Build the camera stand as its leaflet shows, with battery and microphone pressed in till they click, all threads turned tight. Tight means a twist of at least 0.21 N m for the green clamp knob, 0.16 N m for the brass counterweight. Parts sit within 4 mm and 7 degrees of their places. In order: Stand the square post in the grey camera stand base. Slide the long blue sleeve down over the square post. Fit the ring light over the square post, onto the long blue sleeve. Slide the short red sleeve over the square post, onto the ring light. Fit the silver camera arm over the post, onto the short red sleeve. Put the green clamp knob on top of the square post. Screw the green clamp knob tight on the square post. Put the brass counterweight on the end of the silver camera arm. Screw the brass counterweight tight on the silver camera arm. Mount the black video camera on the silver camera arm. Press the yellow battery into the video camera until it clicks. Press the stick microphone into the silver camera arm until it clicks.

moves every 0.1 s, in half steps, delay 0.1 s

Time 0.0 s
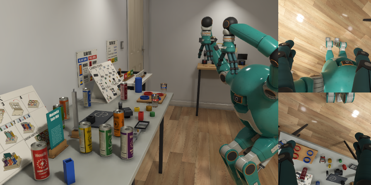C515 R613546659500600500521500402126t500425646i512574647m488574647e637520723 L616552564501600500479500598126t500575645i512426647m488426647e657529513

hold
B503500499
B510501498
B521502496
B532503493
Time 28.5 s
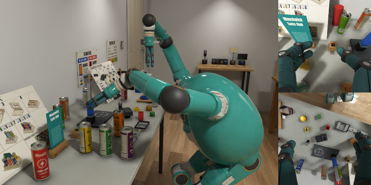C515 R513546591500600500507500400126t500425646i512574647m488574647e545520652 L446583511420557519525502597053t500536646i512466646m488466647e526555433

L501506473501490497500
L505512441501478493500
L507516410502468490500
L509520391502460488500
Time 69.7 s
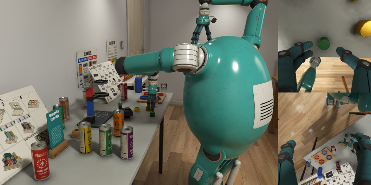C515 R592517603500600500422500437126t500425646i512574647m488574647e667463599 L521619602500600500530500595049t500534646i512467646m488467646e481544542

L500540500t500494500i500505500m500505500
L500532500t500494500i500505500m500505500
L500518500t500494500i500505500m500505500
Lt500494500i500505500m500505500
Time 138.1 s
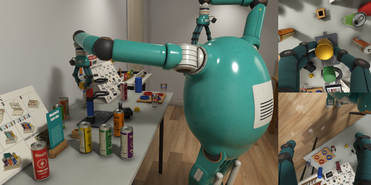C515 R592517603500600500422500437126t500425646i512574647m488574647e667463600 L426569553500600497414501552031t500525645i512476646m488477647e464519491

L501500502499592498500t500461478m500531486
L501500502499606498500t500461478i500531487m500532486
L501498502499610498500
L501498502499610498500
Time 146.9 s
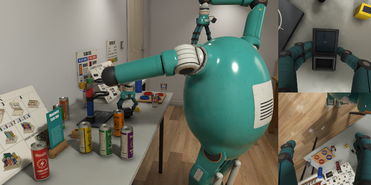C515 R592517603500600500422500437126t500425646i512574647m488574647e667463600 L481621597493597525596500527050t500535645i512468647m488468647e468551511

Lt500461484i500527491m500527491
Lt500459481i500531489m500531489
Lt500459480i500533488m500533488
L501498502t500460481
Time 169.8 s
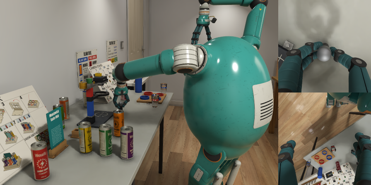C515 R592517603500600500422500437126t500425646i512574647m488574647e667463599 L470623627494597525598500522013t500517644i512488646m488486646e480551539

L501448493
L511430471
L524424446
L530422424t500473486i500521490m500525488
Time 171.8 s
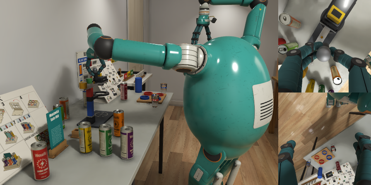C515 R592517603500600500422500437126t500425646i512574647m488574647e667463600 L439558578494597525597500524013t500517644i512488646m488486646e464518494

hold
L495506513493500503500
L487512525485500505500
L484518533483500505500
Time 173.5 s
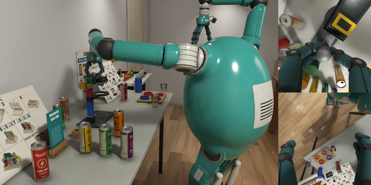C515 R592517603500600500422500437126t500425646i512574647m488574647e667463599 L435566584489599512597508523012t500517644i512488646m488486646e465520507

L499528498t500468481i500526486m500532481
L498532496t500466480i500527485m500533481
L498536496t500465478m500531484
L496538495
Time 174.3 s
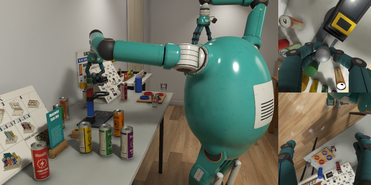C515 R592517603500600500422500437126t500425646i512574647m488574647e666463600 L436567585489598514597508523012t500515643i512488645m488485646e465521507

L496518495
L496516495497500499500
L498510494
L498508496
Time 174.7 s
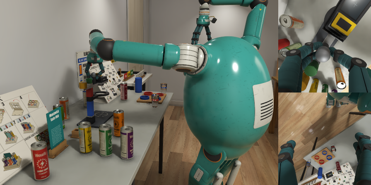C515 R592517603500600500422500437126t500425646i512574647m488574647e667463600 L435567584489599513597508523012t500515643i512488645m488485646e465521507

L497506497
hold
hold
hold
hold
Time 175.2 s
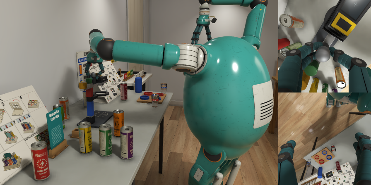C515 R592517603500600501422500437126t500425646i512574647m488574647e667463600 L435566584489599512597508523012t500515643i512488645m488485646e465521507

L499506498
L499504498
L499502498
L499500498
L499498498
Lt500471483i500524487m500528486
L500496500t500474487i500521490m500525489
L500494500t500471484i500524488m500528486
L501492502t500467480i500527485m500531484
R502500499 L500500500t500466478i500528484m500532482
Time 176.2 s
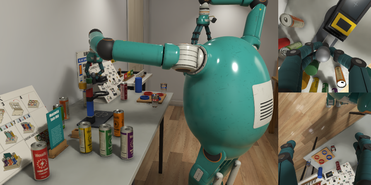C515 R592517603500600501422500437126t500425646i512574647m488574647e667463599 L435566584489599512597508523012t500516644i512488646m488485646e465520507

R502500499 Lm500532483
L502498499
hold
hold
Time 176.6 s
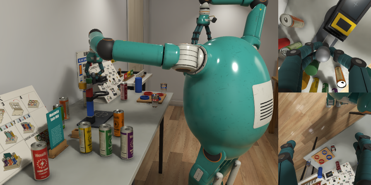C515 R592517603500600501422500437126t500425646i512574647m488574647e667463599 L435566584489599512597508523012t500516643i512488646m488485646e465520507

hold
L500500500t500470483i500524487m500528486
L500502500t500487495i500511496m500512496
Lt500501500i500499500m500499500
Lt500502500i500498500m500498500
L500504500499500498500t500502500i500497500m500497500
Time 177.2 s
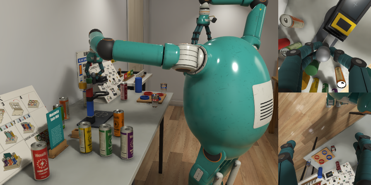C515 R592517603500600501422500437126t500425646i512574647m488574647e667463599 L435566584489599512597508523014t500517644i512487646m488484647e465520507

Lt500503500i500496500m500497500
Lt500510501i500488500m500489500
Lt500512501i500487500m500491500
Lt500507501i500491500
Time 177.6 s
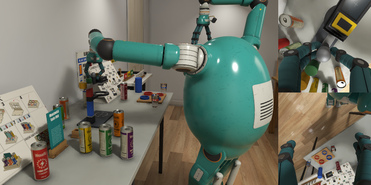C515 R592517603500600500422500437126t500425646i512574647m488574647e667463599 L435567584490599512597507523024t500522644i512482646m488480647e465521508

L502494499t500501501
L503472497
L503448497t500499500
L506432493
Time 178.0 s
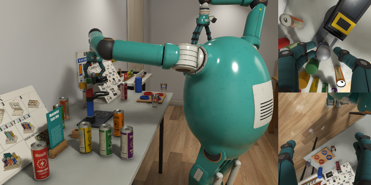C515 R592517603500600500422500437126t500425646i512574647m488574647e667463599 L435564584490599512597507523038t500528646i512473646m488473647e465520508

L514428487
L532440473
L548460460
L544476461
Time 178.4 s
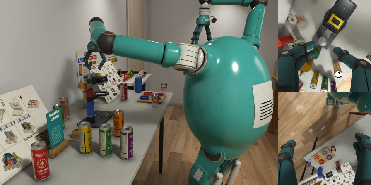C515 R592517603500600500422500437126t500425646i512574647m488574647e667463599 L439550581489599512597508523038t500528645i512473646m488473647e466513505

L531486471
L516494487
hold
hold
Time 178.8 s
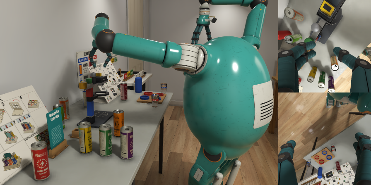C515 R592517603500600500422500437126t500425646i512574647m488574647e667463599 L446546575489599512597508523038t500528645i512473646m488473647e465512498

L501500502
L506500498t500505500i500495500m500495500
L521498489t500514500i500487500m500486500
L540494476t500518500i500483500m500482500
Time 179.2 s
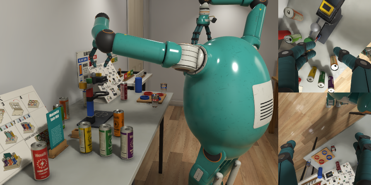C515 R592517603500600500422500437126t500425646i512574647m488574647e667463599 L446546575490599512597508523040t500529645i512472646m488472647e465512498

L562490462
L579488450i500492500
L587488445
L586488447
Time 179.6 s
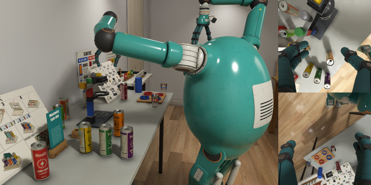C515 R592517603500600500422500437126t500425646i512574647m488574647e667463599 L459545567489599512597508523073t500546645i512456646m488455647e466510489

L578490453
L564490461
L547492473
L531496482
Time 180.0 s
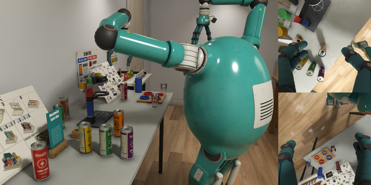C515 R592517603500600500422500437126t500425646i512574647m488574647e667463599 L475542557489599512597508523075t500547645i512455647m488454647e468507481

L514498492
hold
L500500500
hold
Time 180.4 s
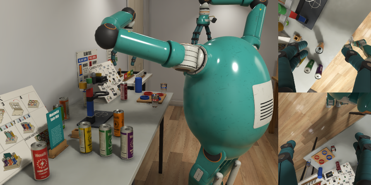C515 R592517603500600500422500437126t500425646i512574647m488574647e667463599 L479541555489599512597508523075t500547645i512455647m488454647e468507479

hold
hold
hold
hold
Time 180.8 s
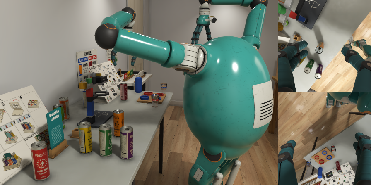C515 R592517603500600500422500437126t500425646i512574647m488574647e667463599 L479541555489599512597508523075t500547645i512455647m488454647e468507479

hold
hold
hold
hold
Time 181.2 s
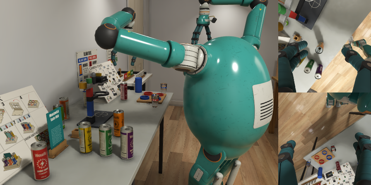C515 R592517603500600500422500437126t500425646i512574647m488574647e667463599 L479542555489599512597508523075t500547645i512455647m488454647e468507479

done
